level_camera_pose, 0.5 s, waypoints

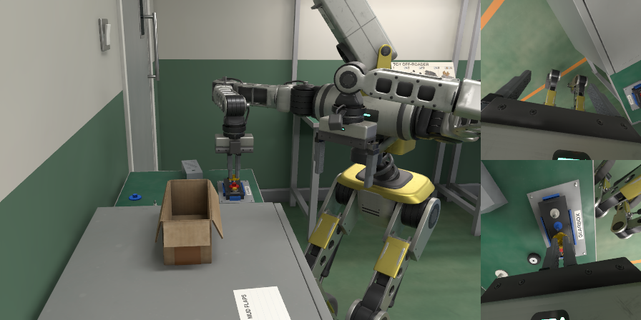R -15 439 1200, 0 100 0, 100 0 10, 9. L 226 314 864, 0 100 0, -73 0 69, 110. Base. Camera 503, 0 31 95, 100 -1 0
R496610550500600500600500510009 L557579466500600500427500569110 B500500500

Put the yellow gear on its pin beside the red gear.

R496613550500600500600500510000
